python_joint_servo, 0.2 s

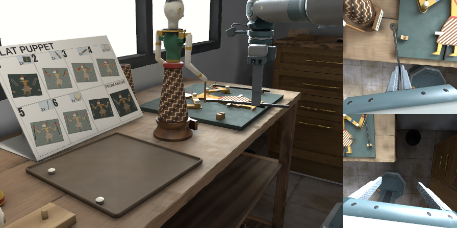R joints 107 33 -79 128 -67 97 -82, 416 -112 286, 0 0 -100, 0 -100 0, 128. L joints 64 89 -68 122 88 -87 53, 410 512 96, -1 -1 -100, 35 -94 1, 7. Torso joints 616. Base. Camera -15 1406 365, 61 -73 -31, -77 -64 0
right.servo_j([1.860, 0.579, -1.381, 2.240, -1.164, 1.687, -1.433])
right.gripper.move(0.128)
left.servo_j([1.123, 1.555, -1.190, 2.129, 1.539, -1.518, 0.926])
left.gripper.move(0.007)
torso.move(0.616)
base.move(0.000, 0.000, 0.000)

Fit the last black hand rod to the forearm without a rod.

right.servo_j([1.860, 0.580, -1.380, 2.241, -1.163, 1.686, -1.433])
left.servo_j([1.155, 1.388, -1.165, 1.937, 1.504, -1.593, 0.755])
left.gripper.move(0.000)
